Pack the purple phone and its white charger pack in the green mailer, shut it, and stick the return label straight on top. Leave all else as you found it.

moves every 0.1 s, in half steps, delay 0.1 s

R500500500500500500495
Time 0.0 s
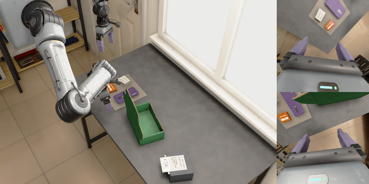C548 R455789495510599509536505407094e439701416 L450770584505598483454487412094e398684647

R501492517505492502500 L495498518499488494500
R506478541514480502490 L486494546498470486500
R510460575527464501500 L471490586497446473500
R514442603535448500491 L462488619498424461496
R518424617542434496500 L452486641502412457500
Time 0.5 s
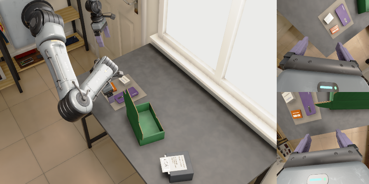C548 R457782507506597525554518418077e441700417 L446769597525596487481491402094e386685657

R524414616546428490487 L449486648511408456494
R533406606547428483500 L447488649519408459500
R538400599550430475488e525512522 L443490651525410464500e420508512
R546394591553436467500e515514518 L450490632527422472500e466516502
R551392582557444461496 L461494599524442480500e500530489
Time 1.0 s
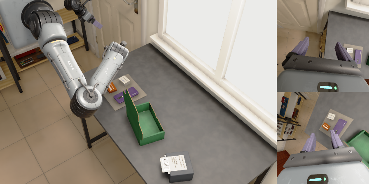C548 R465757537490577562594527482050e450702422 L432765638551578536560498420088e349688671

R545406565552456461500 L477498556515466489500
R533430544543470469500 L493502523507486497500
R519458527528484480500
hold
hold
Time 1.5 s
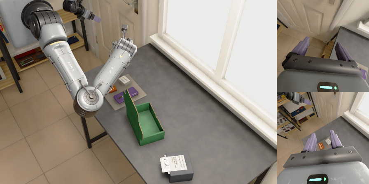C548 R474738550486553583598500517046e451705425 L428764648546571553576500435088e349693669

hold
hold
B499497499
B497490495
B494480491
B491469486
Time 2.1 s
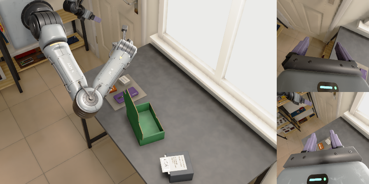C548 R474738548486553584599500516046e451706423 L429764647546571553575500434088e350694667

B488460482
B485453479
B483446477
B482441474
B481439472
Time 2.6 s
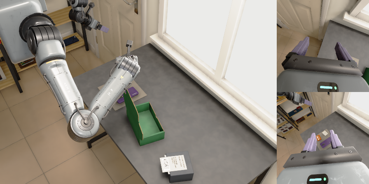C548 R482738517492553584600500509046e450706394 L443764619550571550570500429088e367694645

B480437471
B480437472
B481439473
B482442474
R500500503 B483447476
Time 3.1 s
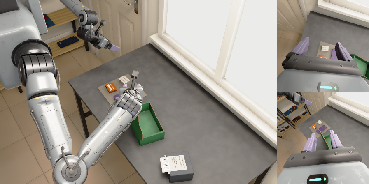C548 R490738470501553585600500499046e444706352 L462765575555571544562500422088e389694610

B485454479
B488462483
B491470487
B494480491
L500498503 B497490495
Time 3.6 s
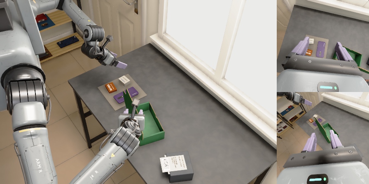C548 R492738437507553584600500491046e438706322 L472765544558571540556500417088e402694584

hold
hold
hold
hold
hold
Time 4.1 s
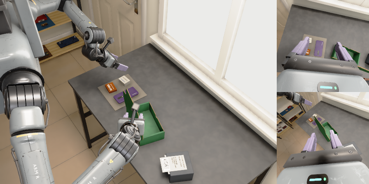C548 R492738434508553584600500490046e437706319 L473764541559571539556500417088e403694581

hold
E503500
E518497
E546492
E580487
E610482
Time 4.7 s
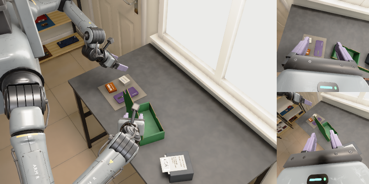C548 R492738434508553584600500490046e437706319 L473764541559571539556500417088e403694581

E631479
E639478
E634479
E615482
E585486
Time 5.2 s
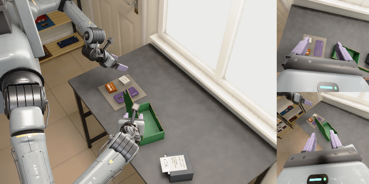C548 R492738434508553584600500490046e437706319 L473764541559571539556500417088e403694581

E550492
hold
hold
hold
hold
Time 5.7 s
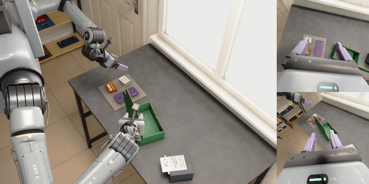C548 R492738434508553584600500490046e437706319 L473764541559571539556500417088e403694581

hold
hold
L499500504
L497498508
L497498508
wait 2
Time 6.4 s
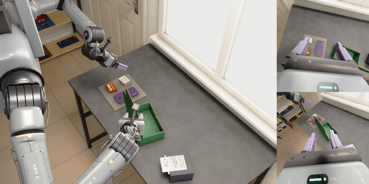C548 R492738434508553584600500490046e437706319 L473764542558571539556500417088e401692582

hold
L500500500
R500506500e500506500 L500506500e503510499
R500516500e500518500 L500516500e503520499
R500528500e500528500 L500528500e501530498
R500538500e500538500 L500538500e500538500
